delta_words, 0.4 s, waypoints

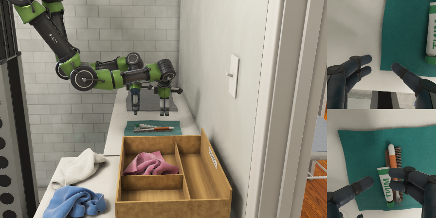R 8 529 1472, 0 100 0, 7 0 -100, 23, tips 0 -21 129, 12 19 131, -12 19 130. L -130 539 1560, 0 100 0, 7 0 -100, 35, tips 0 27 146, 12 -25 147, -12 -25 147. Base. Camera 602, 0 32 95, 100 -1 0

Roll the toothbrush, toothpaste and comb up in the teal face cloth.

R right 0 open 98t500449517i500554516m500554516 L right 0 tipaway 0 close 1t500500500i500501500m500500500 B500500500
